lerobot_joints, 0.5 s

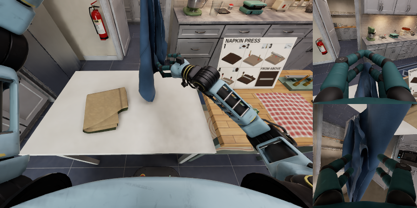R joints 38 37 -40 119 -150 45 104, 580 -44 304, 79 57 -24, -61 77 -20, 55, tips 19 -36 131, 19 36 131, -19 36 131, -19 -36 131. L joints 116 19 -77 70 -127 57 -42, 682 30 633, 95 -24 -17, -25 -97 0, 0, tips 19 4 131, 19 -6 132, -19 -9 130, -19 4 131. Torso joints 692. Base. Head 0 54. Camera 127 -1 602, 58 0 -81, 0 -100 0
{"right_j1.pos": 38.3, "right_j2.pos": 37.1, "right_j3.pos": -40.2, "right_j4.pos": 119.3, "right_j5.pos": -150.3, "right_j6.pos": 45.4, "right_j7.pos": 104.4, "right_grip.pos": 49, "right_thumb_x.pos": 18.6, "right_thumb_y.pos": -35.8, "right_thumb_z.pos": 131.1, "right_index_x.pos": 18.6, "right_index_y.pos": 35.5, "right_index_z.pos": 131.3, "right_middle_x.pos": -18.6, "right_middle_y.pos": 35.5, "right_middle_z.pos": 131.3, "right_ring_x.pos": -18.6, "right_ring_y.pos": -35.6, "right_ring_z.pos": 131.2, "left_j1.pos": 116.1, "left_j2.pos": 18.8, "left_j3.pos": -76.8, "left_j4.pos": 70.4, "left_j5.pos": -127.3, "left_j6.pos": 57.2, "left_j7.pos": -42.2, "left_grip.pos": 0, "left_thumb_x.pos": 18.6, "left_thumb_y.pos": 3.5, "left_thumb_z.pos": 130.6, "left_index_x.pos": 18.6, "left_index_y.pos": -5.7, "left_index_z.pos": 131.9, "left_middle_x.pos": -18.6, "left_middle_y.pos": -9.2, "left_middle_z.pos": 129.6, "left_ring_x.pos": -18.6, "left_ring_y.pos": 3.8, "left_ring_z.pos": 131.2, "t1.pos": 691.8, "forward.pos": 0.0, "left.pos": 0.0, "turn_left.pos": 0.0, "pan.pos": 0.0, "tilt.pos": 54.4}

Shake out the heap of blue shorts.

{"right_j1.pos": 38.3, "right_j2.pos": 37.2, "right_j3.pos": -40.1, "right_j4.pos": 119.4, "right_j5.pos": -150.4, "right_j6.pos": 45.3, "right_j7.pos": 104.4, "right_grip.pos": 50, "right_thumb_x.pos": 18.6, "right_thumb_y.pos": -35.7, "right_thumb_z.pos": 131.3, "right_index_x.pos": 18.6, "right_index_y.pos": 36.4, "right_index_z.pos": 131.2, "right_middle_x.pos": -18.6, "right_middle_y.pos": 36.4, "right_middle_z.pos": 131.2, "right_ring_x.pos": -18.6, "right_ring_y.pos": -36.2, "right_ring_z.pos": 131.1, "left_j1.pos": 116.1, "left_j2.pos": 18.8, "left_j3.pos": -76.7, "left_j4.pos": 70.4, "left_j5.pos": -127.4, "left_j6.pos": 57.3, "left_j7.pos": -42.2, "left_grip.pos": 0, "left_thumb_x.pos": 18.6, "left_thumb_y.pos": -21.3, "left_thumb_z.pos": 114.4, "left_index_x.pos": 18.6, "left_index_y.pos": 32.1, "left_index_z.pos": 102.0, "left_middle_x.pos": -18.6, "left_middle_y.pos": 24.0, "left_middle_z.pos": 106.5, "left_ring_x.pos": -18.6, "left_ring_y.pos": -31.6, "left_ring_z.pos": 102.8, "t1.pos": 691.9, "forward.pos": -0.1, "left.pos": 0.0, "turn_left.pos": 0.0, "pan.pos": -0.1, "tilt.pos": 54.3}
